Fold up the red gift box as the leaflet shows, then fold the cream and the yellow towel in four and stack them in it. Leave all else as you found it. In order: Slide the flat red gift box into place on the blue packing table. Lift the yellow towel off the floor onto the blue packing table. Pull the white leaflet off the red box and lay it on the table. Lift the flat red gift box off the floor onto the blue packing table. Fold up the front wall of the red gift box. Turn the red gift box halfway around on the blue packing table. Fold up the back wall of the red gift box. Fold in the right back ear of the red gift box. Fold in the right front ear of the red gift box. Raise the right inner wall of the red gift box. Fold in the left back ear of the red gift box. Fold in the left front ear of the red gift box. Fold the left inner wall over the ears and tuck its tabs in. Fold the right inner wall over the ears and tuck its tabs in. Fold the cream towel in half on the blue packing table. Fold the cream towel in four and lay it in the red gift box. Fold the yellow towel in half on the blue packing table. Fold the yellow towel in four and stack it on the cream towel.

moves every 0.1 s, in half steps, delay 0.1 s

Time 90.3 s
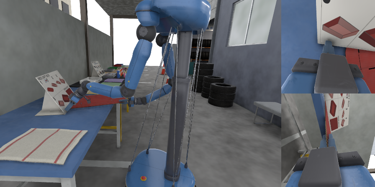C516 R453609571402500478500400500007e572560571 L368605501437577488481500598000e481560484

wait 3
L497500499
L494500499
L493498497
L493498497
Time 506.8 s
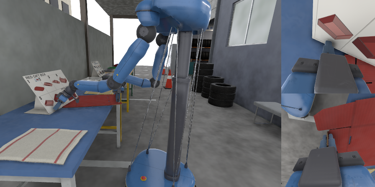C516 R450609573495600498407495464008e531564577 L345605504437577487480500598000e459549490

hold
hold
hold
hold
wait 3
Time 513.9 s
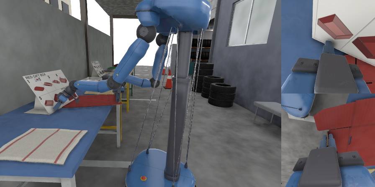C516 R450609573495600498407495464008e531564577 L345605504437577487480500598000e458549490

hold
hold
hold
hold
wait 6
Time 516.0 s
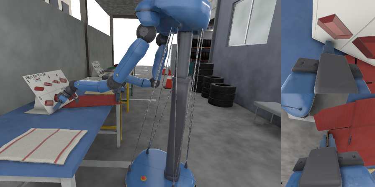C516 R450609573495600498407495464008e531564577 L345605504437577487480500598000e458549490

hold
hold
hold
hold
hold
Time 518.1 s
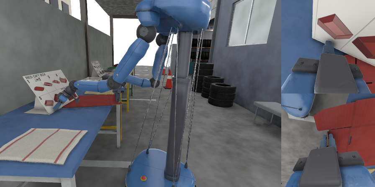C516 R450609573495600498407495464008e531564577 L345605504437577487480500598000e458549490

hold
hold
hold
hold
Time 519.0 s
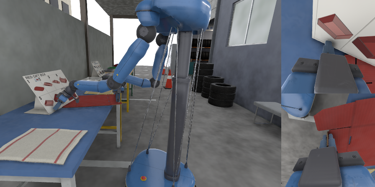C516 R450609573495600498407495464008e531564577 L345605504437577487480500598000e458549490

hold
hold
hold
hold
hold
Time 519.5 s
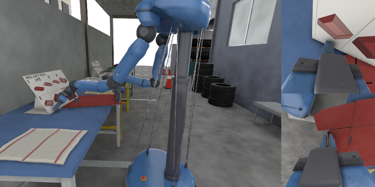C516 R450609573495600498407495464008e531564577 L345605504437577487480500598000e458549490

hold
hold
hold
hold
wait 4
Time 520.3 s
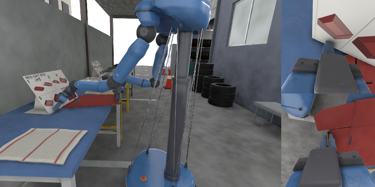C516 R450609573495600498407495464008e531564577 L345605504437577487480500598000e459549490

hold
hold
hold
hold
hold
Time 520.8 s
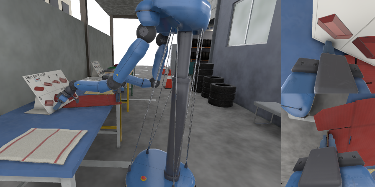C516 R450609573495600498407495464008e531564577 L345605504437577487480500598000e458549490

hold
hold
hold
hold
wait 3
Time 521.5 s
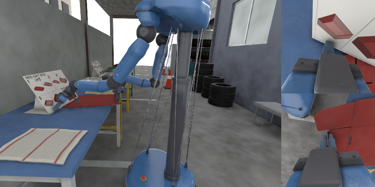C516 R450609573495600498407495464008e531564577 L345605504437577487480500598000e458549490

hold
hold
hold
hold
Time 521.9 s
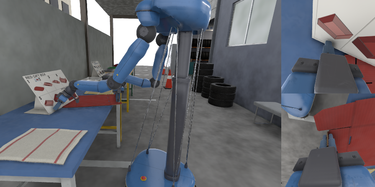C516 R450609573495600498407495464008e531564577 L345605504437577487480500598000e458549490

hold
hold
hold
hold
hold
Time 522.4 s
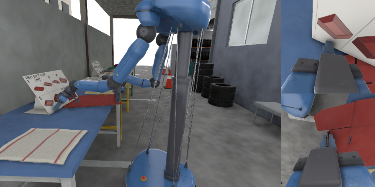C516 R450609573495600498407495464008e531564577 L345605504437577487480500598000e458549490

hold
hold
hold
hold
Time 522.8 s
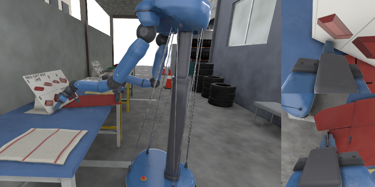C516 R450609573495600498407495464008e531564577 L345605504437577487480500598000e458549490

hold
hold
hold
hold
hold
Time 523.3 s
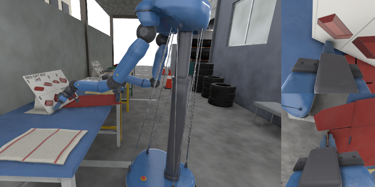C516 R450609573495600498407495464008e531564577 L345605504437577487480500598000e458549490

hold
hold
hold
hold
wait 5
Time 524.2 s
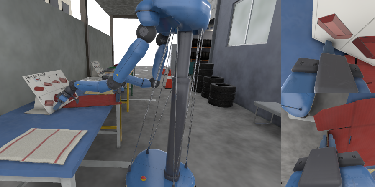C516 R450609573495600498407495464008e531564577 L345605504437577487480500598000e458549490

hold
hold
hold
hold
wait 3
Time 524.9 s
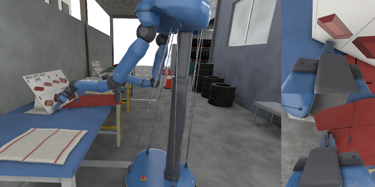C516 R450609573495600498407495464008e531564577 L345605504437577487480500598000e458549490

hold
hold
hold
hold
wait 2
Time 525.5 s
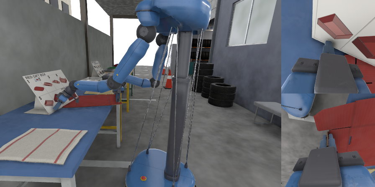C516 R450609573495600498407495464008e531564577 L345605504437577487480500598000e458549490

hold
hold
hold
hold
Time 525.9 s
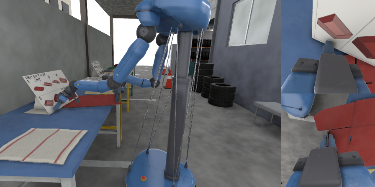C516 R450609573495600498407495464008e531564577 L345605504437577487480500598000e458549490

hold
hold
hold
hold
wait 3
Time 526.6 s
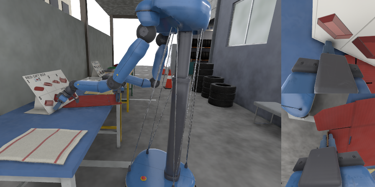C516 R450609573495600498407495464008e531564577 L345605504437577487480500598000e458549490

hold
hold
hold
hold
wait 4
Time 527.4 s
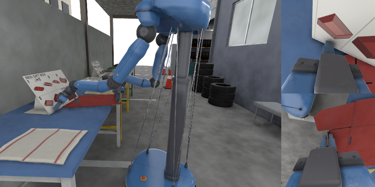C516 R450609573495600498407495464008e531564577 L345605504437577487480500598000e458549490

hold
hold
hold
hold
hold
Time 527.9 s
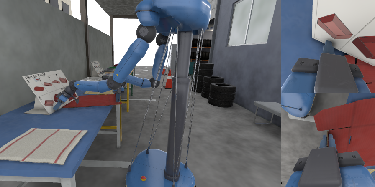C516 R450609573495600498407495464008e531564577 L345605504437577487480500598000e458549490

hold
hold
hold
hold
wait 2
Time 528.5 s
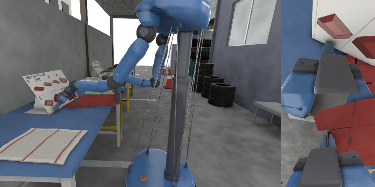C516 R450609573495600498407495464008e531564577 L345605504437577487480500598000e458549490

hold
hold
hold
hold
hold
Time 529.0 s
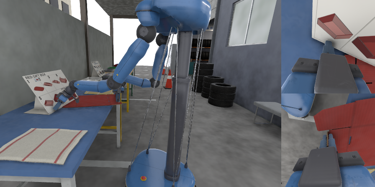C516 R450609573495600498407495464008e531564577 L345605504437577487480500598000e458549490

hold
hold
hold
hold
hold
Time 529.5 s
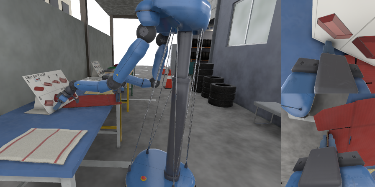C516 R450609573495600498407495464008e531564577 L345605504437577487480500598000e458549490

hold
hold
hold
hold
hold
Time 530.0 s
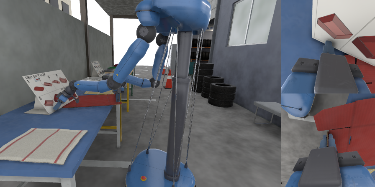C516 R450609573495600498407495464008e531564577 L345605504437577487480500598000e458549490

hold
hold
hold
hold
hold
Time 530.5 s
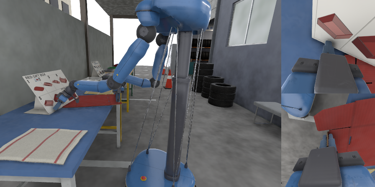C516 R450609573495600498407495464008e531564577 L345605504437577487480500598000e458549490

hold
hold
hold
hold
hold
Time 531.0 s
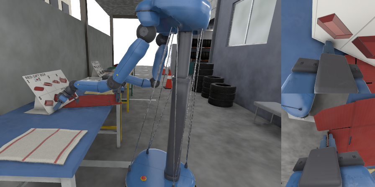C516 R450609573495600498407495464008e531564577 L345605504437577487480500598000e458549490

hold
hold
hold
hold
hold
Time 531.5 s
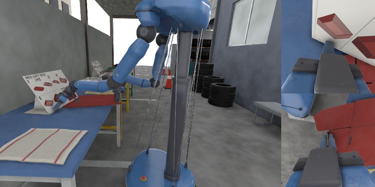C516 R450609573495600498407495464008e531564577 L345605504437577487480500598000e458549490

hold
hold
hold
hold
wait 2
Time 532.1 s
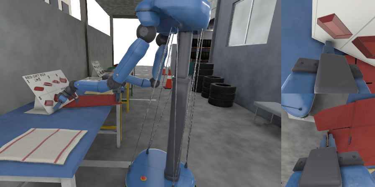C516 R450609573495600498407495464008e531564577 L345605504437577487480500598000e458549490

hold
hold
hold
hold
hold
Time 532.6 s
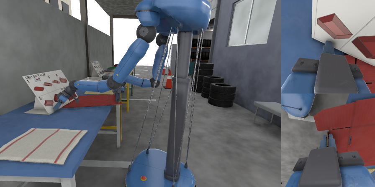C516 R450609573495600498407495464008e531564577 L345605504437577487480500598000e458549490

hold
hold
hold
hold
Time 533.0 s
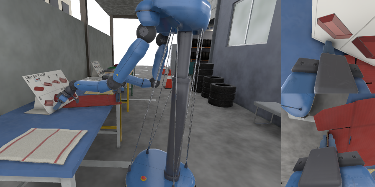C516 R450609573495600498407495464008e531564577 L345605504437577487480500598000e458549490

hold
hold
hold
hold
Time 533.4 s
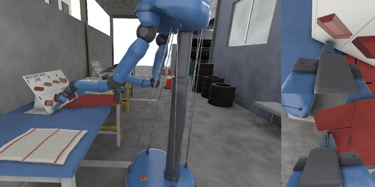C516 R450609573495600498407495464008e531564577 L345605504437577487480500598000e458549490

hold
hold
hold
hold
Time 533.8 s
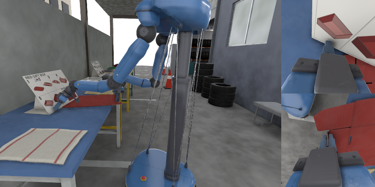C516 R450609573495600498407495464008e531564577 L345605504437577487480500598000e458549490

hold
hold
hold
hold
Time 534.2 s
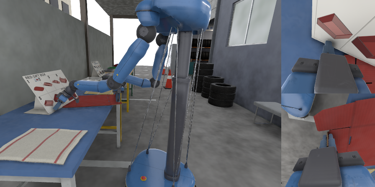C516 R450609573495600498407495464008e531564577 L345605504437577487480500598000e458549490

hold
hold
hold
hold
hold
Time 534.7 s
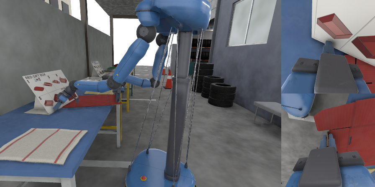C516 R450609573495600498407495464008e531564577 L345605504437577487480500598000e458549490

hold
hold
hold
hold
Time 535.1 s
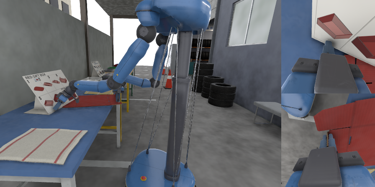C516 R450609573495600498407495464008e531564577 L345605504437577487480500598000e458549490

hold
hold
hold
hold
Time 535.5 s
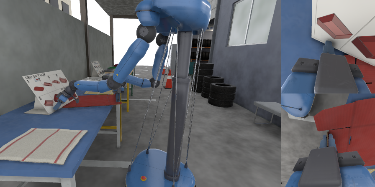C516 R450609573495600498407495464008e531564577 L345605504437577487480500598000e458549490

hold
hold
hold
hold
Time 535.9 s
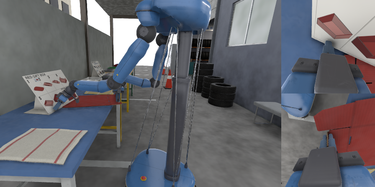C516 R450609573495600498407495464008e531564577 L345605504437577487480500598000e458549490

hold
hold
hold
hold
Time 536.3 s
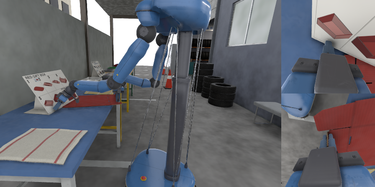C516 R450609573495600498407495464008e531564577 L345605504437577487480500598000e458549490

hold
hold
hold
hold
hold
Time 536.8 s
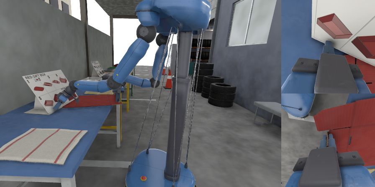C516 R450609573495600498407495464008e531564577 L345605504437577487480500598000e458549490

hold
hold
hold
hold
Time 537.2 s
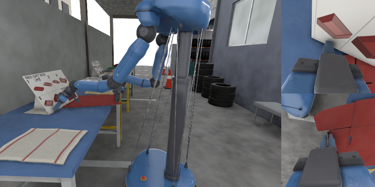C516 R450609573495600498407495464008e531564577 L345605504437577487480500598000e458549490

hold
hold
hold
hold
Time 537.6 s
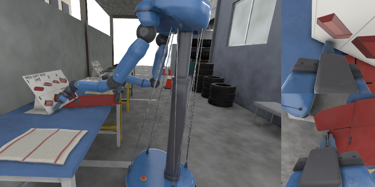C516 R450609573495600498407495464008e531564577 L345605504437577487480500598000e458549490

hold
hold
hold
hold
